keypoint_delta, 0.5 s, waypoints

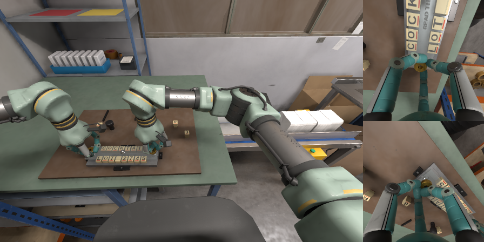R -106 461 313, 0 100 1, -96 0 -29, 8, tips 0 -15 145, -6 4 135, -9 -10 139. L -345 463 301, 0 100 -1, 61 -1 -79, 19, tips 0 15 144, 17 10 140, -16 -9 146. Base. Head -3 45. Camera 1430, 0 71 71, 100 0 0

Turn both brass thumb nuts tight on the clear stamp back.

R496502498540499511462499487t500489501i547516514m486523508 L500500503510500488490500514t500511502i507481506m494496500 B500500500
